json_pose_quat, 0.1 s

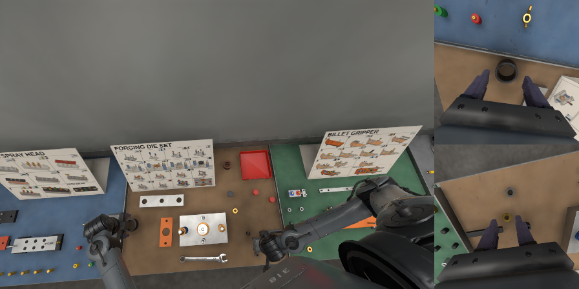R 36 -153 42, 0 0 -100, 42 91 0, 38. L 381 344 68, 0 0 -100, 91 -42 0, 72. Base. Head -29 69. Camera 209 -27 995, 32 -17 -93, -48 -88 0
{"right": {"position": [0.036, -0.153, 0.042], "rotation": [0.001, 0.214, 0.977, -0.001], "gripper": 0.038}, "left": {"position": [0.381, 0.344, 0.068], "rotation": [0.001, -0.843, -0.539, 0.001], "gripper": 0.072}, "base": [0.000, 0.000, 0.000], "head": [-0.500, 1.198]}

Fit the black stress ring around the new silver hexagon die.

{"left": {"position": [0.380, 0.342, 0.057], "rotation": [0.001, -0.842, -0.539, 0.000]}}
